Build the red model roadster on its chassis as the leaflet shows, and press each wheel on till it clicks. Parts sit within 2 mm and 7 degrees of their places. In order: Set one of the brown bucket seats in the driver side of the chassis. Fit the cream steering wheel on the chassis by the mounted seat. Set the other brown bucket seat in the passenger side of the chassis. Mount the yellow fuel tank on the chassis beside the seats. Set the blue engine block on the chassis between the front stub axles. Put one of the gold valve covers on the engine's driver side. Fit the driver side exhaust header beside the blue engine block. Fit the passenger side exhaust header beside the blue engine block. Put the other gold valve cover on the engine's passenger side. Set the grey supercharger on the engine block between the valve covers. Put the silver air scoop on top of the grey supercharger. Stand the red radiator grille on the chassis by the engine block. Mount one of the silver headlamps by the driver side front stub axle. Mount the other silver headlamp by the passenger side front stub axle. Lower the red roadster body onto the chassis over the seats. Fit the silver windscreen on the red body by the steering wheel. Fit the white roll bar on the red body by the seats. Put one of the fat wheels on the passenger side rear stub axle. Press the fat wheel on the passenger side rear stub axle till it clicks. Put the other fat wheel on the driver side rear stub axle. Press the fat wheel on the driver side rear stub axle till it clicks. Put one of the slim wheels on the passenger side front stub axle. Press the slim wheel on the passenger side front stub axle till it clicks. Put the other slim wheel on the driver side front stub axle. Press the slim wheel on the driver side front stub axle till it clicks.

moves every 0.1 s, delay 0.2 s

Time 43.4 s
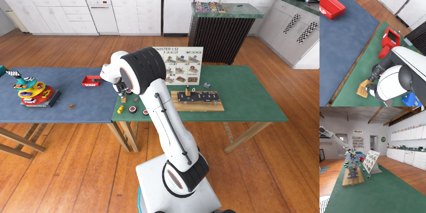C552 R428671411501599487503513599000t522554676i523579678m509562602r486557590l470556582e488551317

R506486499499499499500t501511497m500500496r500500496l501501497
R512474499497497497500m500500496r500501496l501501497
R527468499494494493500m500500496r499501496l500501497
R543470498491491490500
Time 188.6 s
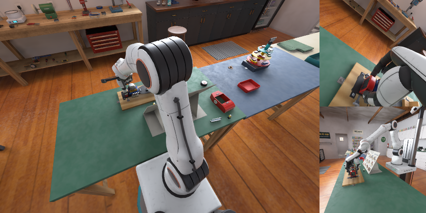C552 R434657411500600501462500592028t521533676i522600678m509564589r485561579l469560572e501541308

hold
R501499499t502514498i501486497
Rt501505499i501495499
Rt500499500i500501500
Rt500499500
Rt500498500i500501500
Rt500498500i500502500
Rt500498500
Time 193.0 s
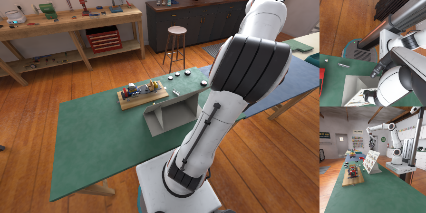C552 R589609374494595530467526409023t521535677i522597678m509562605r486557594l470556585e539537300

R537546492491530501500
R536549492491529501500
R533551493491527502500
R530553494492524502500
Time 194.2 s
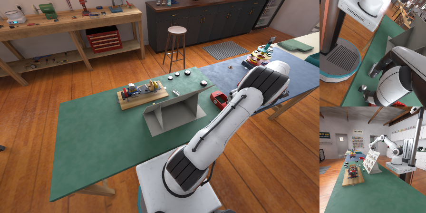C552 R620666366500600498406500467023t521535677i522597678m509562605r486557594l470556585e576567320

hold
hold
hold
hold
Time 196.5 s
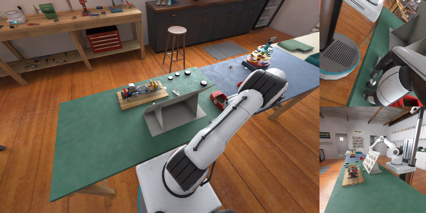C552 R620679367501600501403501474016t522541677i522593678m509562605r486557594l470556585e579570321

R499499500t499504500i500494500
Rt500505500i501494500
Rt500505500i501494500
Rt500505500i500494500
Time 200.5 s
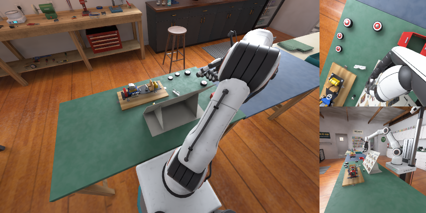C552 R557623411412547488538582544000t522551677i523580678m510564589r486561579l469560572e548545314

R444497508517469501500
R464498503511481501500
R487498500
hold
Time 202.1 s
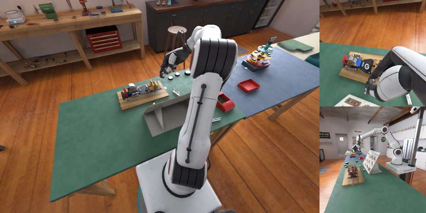C552 R497626410461572443447533578000t522551677i523580678m510564589r486561579l469560572e530547323

R441512485520467503500
R441514483519467503500
R443517482519467502500
R443519481520467502500
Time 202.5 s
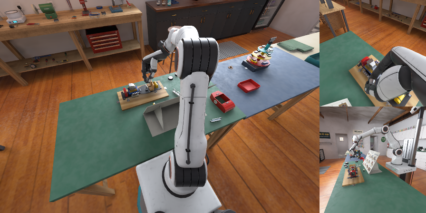C552 R473632405486587453413512548000t523551677i523580678m510564589r486561579l469560572e519547325

R445521481521468503500
R448522484520469504500
R452523489518470504500
R458522494516474504500
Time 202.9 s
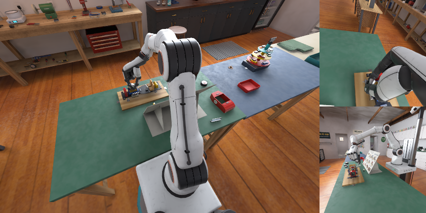C552 R449642400502598478400502502000t523551677i523580678m510564589r486561579l469560572e509548324

R464521497514479504500
R475520499510485504500
R487522500505491503500t500513496
R496521501502496502500
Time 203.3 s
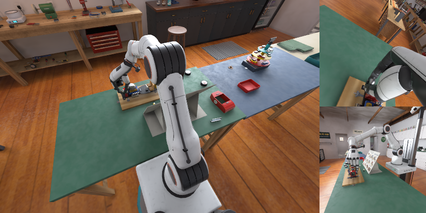C552 R433653399501600500405501468000t523551677i523580678m510564589r486561579l469560572e501552327

R499517500
R501512500
R501508499
R501504499
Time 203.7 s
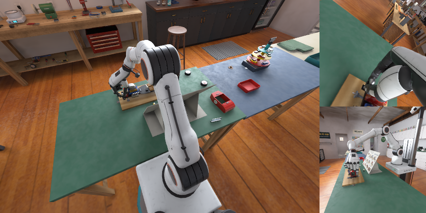C552 R432660400500600500406500466000t522551677i523581678m510564589r486561579l469560572e499555329

hold
R501500500
hold
hold
hold
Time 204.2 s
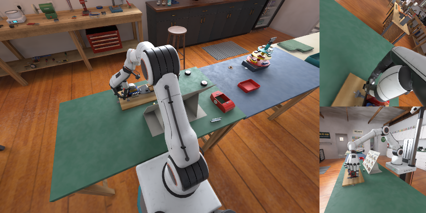C552 R432661400500600500406500466000t522551677i523581678m510564589r486561579l469560572e499555330

hold
hold
R502499499
R503499499
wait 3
R500499500501500500500
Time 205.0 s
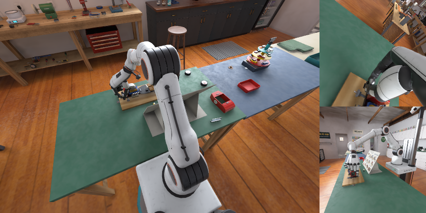C552 R432661400500600500406500466000t522551677i523581678m510564589r486561579l469560572e499555330

hold
R500501500
R501502500
R501503500
R501504500
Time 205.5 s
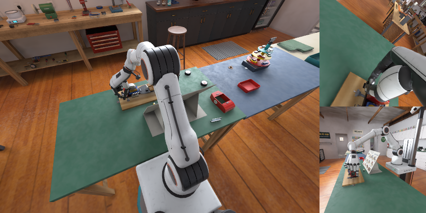C552 R432662400500600501406500466000t522551677i523581678m510564589r486561579l469560572e499555330

R501504499
R501504499
R501506499
R501499499
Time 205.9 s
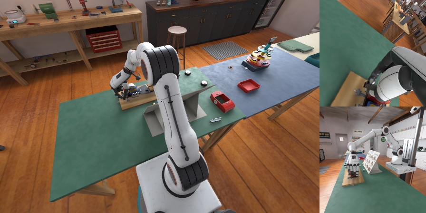C552 R432663400500600501406500466000t522551677i523581678m510564589r486561579l469560572e499555330

hold
hold
hold
hold
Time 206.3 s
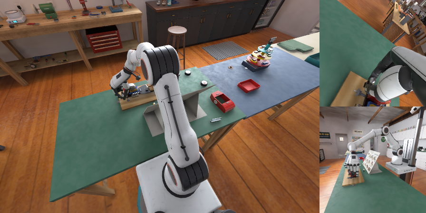C552 R432663400500600501406500466000t522552677i523581679m510564589r486561579l469560572e499555330

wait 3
R501497499
R501497500
R502498501500500501500
R502501501
R502503500
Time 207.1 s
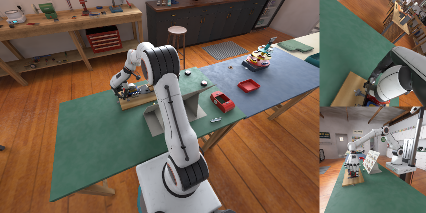C552 R432663401499600501406500466000t522552677i523581679m510564589r486561579l469560572e499555330

R501504499
R501504499
R501504500
R501504500
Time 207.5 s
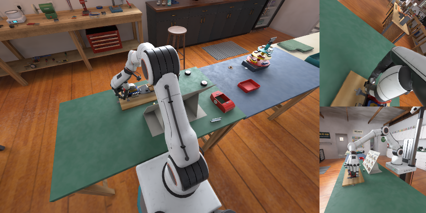C552 R433664401499600501406499466000t522552677i523581679m510564589r486561579l469560572e499556331

R501504500
R501499500
hold
hold
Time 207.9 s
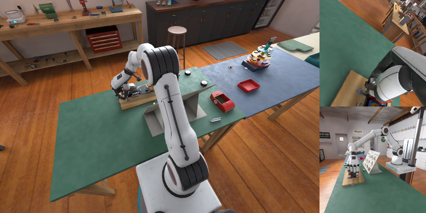C552 R433665401499600501406499466000t523552677i523581678m510564589r486561579l469560572e499556331

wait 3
Rt501511496i502488496
R501499499t500505498i500495498
Rt500499500i500501500
hold
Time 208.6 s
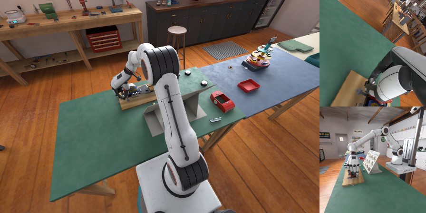C552 R433665401499600501406499466000t522551677i523581678m510564589r486561579l469560572e499556331

Rt500499500i500502500
R501499500t500498500i500502500
Rt500496500i499504500
Rt499495500i499504500m500498507r500498506l501498505
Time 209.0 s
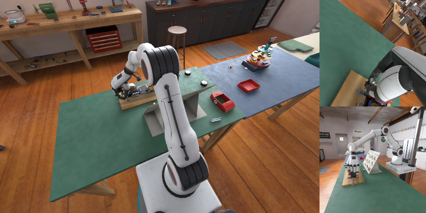C552 R433665401499600501406499466003t522549677i523584678m510564589r486561579l469560572e499556331

Rm500499506r500498505l500498504
R501497499m499499511r500498509l501497507
R501487499t498493499i499505499m499500506r500499506l500500505
R501475499t499488499i499510499m499501505r500499507l500501504
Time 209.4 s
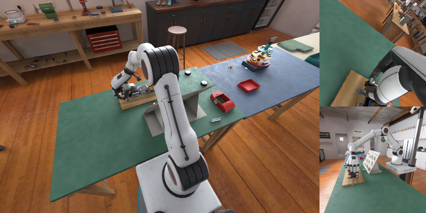C552 R433664401499600501406499466009t522545677i522588679m509562596r486559585l469557577e499556331

R503468496t499491500i499509500m500500503r500499504l501500502
R507470490t500496500m500500503r500500503l501500502
R514473479m500500503r500500502
R521475469500500500500m500500503l500499502
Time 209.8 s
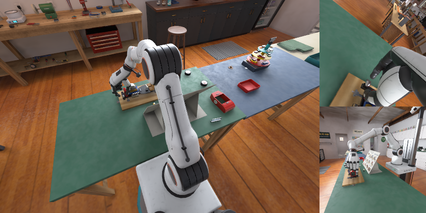C552 R434654399499600501406499466024t521534676i521597678m509562602r486557592l469557581e502551326

R524477466
R522481470
R516486478l501499501
R509491486
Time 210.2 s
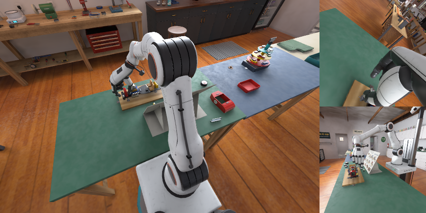C552 R442644387498600503406499466024t521535676i521598678m509562605r486557594l469556584e508541311

R504496493
hold
hold
hold
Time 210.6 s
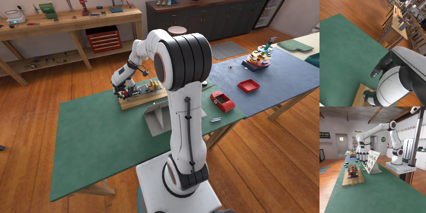C552 R445641382498600502406499466024t521535676i521598678m509562605r486557594l470555584e510539308

B499502499
B497506497
B495511494
B492516491
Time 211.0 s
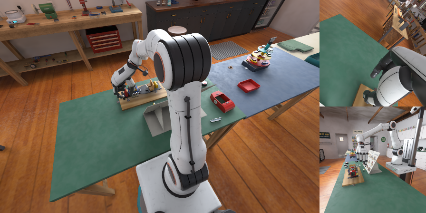C552 R445641382499600501406499466024t521535676i521598678m509562605r486557594l470555584e509539308

B490521488
B488526485
B486530483
B484535481
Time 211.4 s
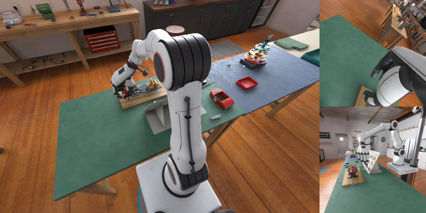C552 R445641382499600501406499466024t521535676i521598678m509562605r486557594l470555584e509539307

B482539479
B480542476
B479546474
R501499499 B478549472
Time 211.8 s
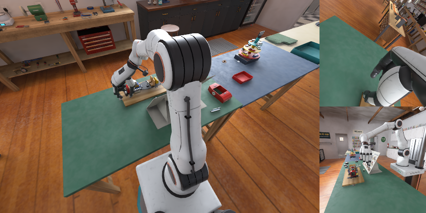C552 R445641382499600501406499466024t521535676i521598678m509562605r486557594l470555584e509539306

B476553471
B475556469
B473559467
B472561466
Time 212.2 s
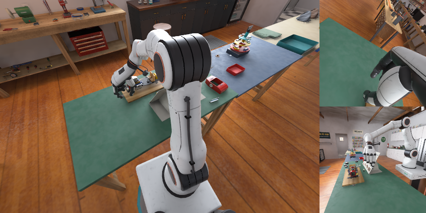C552 R445641382499600501406499466024t521535676i521598678m509562605r486557594l470555584e508539306

B472563465
B472564464
B471565464
B470567463
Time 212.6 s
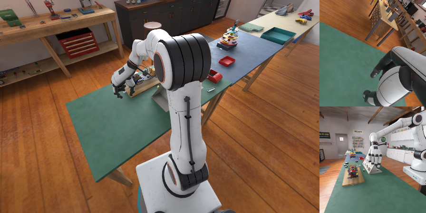C552 R445641382499600501406499466024t521535676i521598678m509562605r486557594l470555584e510539308

B470568463
B470568462
B470567462
B470567462
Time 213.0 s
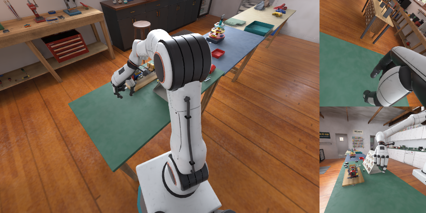C552 R445641382499600501406499466024t521535676i521598678m509562605r486557594l470555584e508539306

B471566464
B471565464
B472563465
B472561466
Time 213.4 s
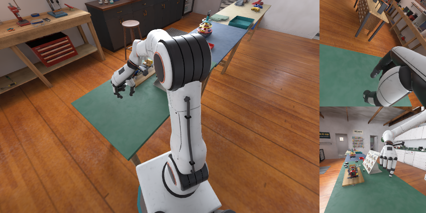C552 R445641382499600501406499466024t521535676i521598678m509562605r486557594l470555584e510539308

B473560467
B474557468
B476554470
B477550472
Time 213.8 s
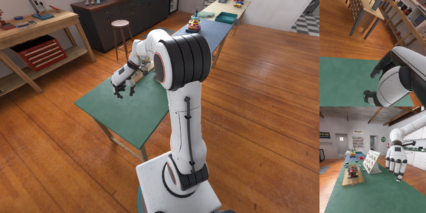C552 R445641382499600502406499466024t521535676i521598678m509562605r486557594l470555584e508539306

B479547473
B480543476
B482540478
B483536480
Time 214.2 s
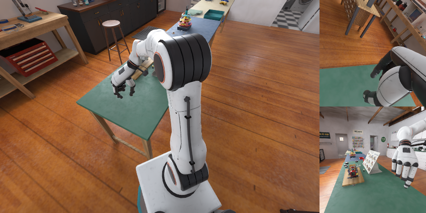C552 R445641382499600502406499466024t521535676i521598678m509562605r486557594l470555584e510539308

B485532482
B487527485
B490522488
B492517490
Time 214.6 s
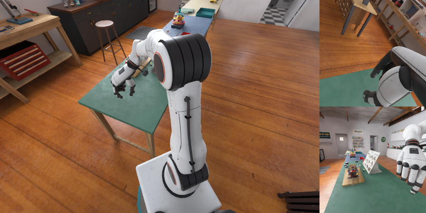C552 R445641382499600502406500466024t521535676i521598678m509562605r486557594l470555584e510539308

B494512492
B496508495
hold
B500506493
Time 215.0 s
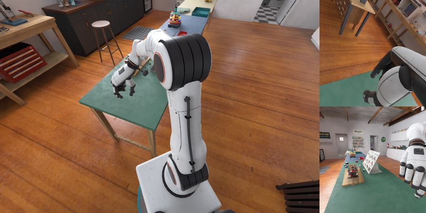C552 R445641382499600502406500466024t521535676i521598678m509562605r486557594l470555584e510539308

B501514482
B501525469
B501535457
B502544446
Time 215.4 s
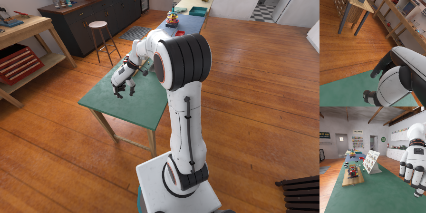C552 R445641382499600501406499466024t521535676i521598678m509562605r486557594l470555584e509539308

B503550438
B503555431
B504558427
B504560424
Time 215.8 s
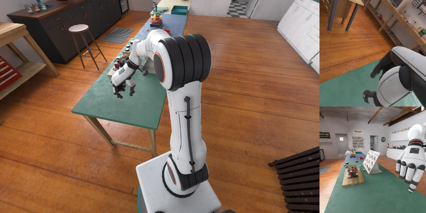C552 R445641382499600501406499466024t521535676i521598678m509562605r486557594l470555584e510539308

B504559425
B504557428
B504553433
B503547440
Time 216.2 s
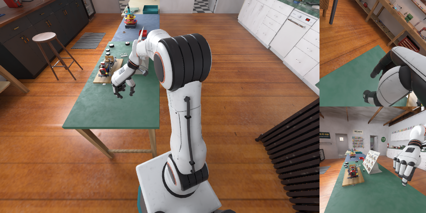C552 R445641382499600501406499466024t521535676i521598678m509562605r486557594l470555584e508539308

B502540449
B501531461
B500521473
B500510486
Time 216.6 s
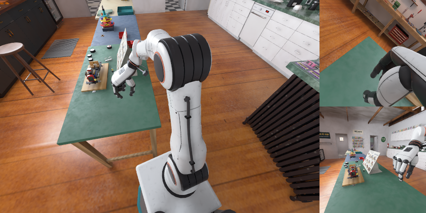C552 R445641382499600501406499466024t521535676i521598678m509562605r486557594l470555584e510539308

B500504496
B499504498
B498509496
B497515492
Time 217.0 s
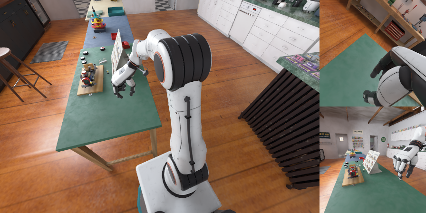C552 R445641382499600501406499466024t521535676i521598678m509562605r486557594l470555584e510539308

B496521489
B496525487
B495529485
B494534482
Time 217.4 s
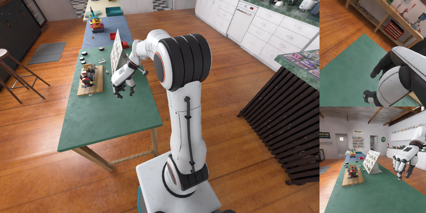C552 R445641382499600501406499466024t521535676i521598678m509562605r486557594l470555584e509539307

B494538480
B493542477
B493546475
B492549473
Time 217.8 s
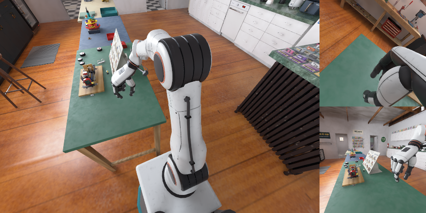C552 R445641382499600501406499466024t521535676i521598678m509562605r486557594l470555584e508539307

B492552472
B491557469
B490560468
B490562466
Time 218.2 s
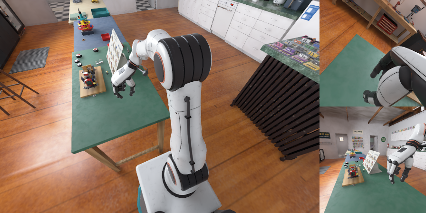C552 R445641382499600501406499466024t521535676i521598678m509562605r486557594l470555584e510539308

B490565465
B490567464
B490569463
B489570462
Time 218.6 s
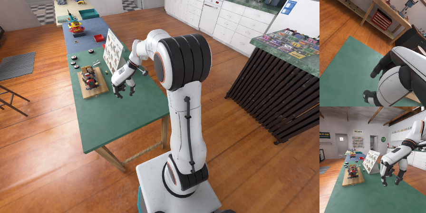C552 R445641382499600501406499466024t521535676i521598678m509562605r486557594l470555584e507539306

B489571461
B489573460
B489574461
B489574461
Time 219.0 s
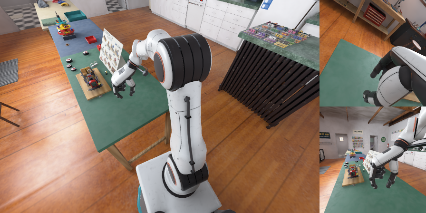C552 R445641382499600501406499466024t521535676i521598678m509562605r486557594l470555584e507539306

B489573460
B489573460
B489573461
B490571462
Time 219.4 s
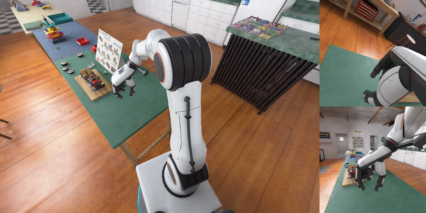C552 R445641382499600502406499466024t521535676i521598678m509562605r486557594l470555584e510539308

B490570462
B490569463
B490567464
B490565464
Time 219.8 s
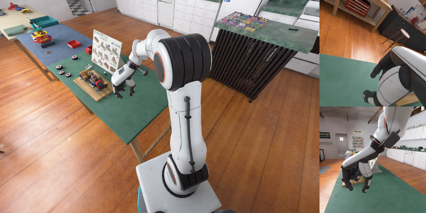C552 R445641382499600502406499466024t521535676i521598678m509562605r486557594l470555584e507539306

B490561467
B490559468
B491555470
B492552472
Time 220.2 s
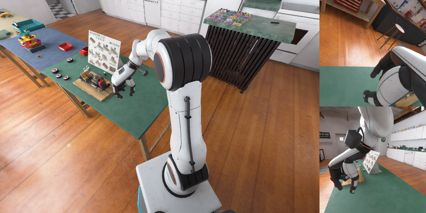C552 R445641382499600502406499466024t521535676i521598678m509562605r486557594l470555584e508539307

B493549474
B493545476
B493541477
B494536480
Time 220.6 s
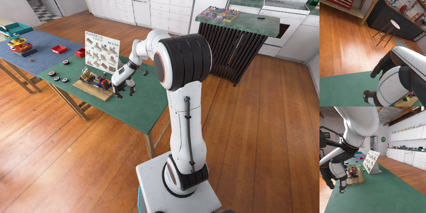C552 R445641382499600502406499466024t521535676i521598678m509562605r486557594l470555584e510539308

B494532482
B495528485
B496524487
B497519490
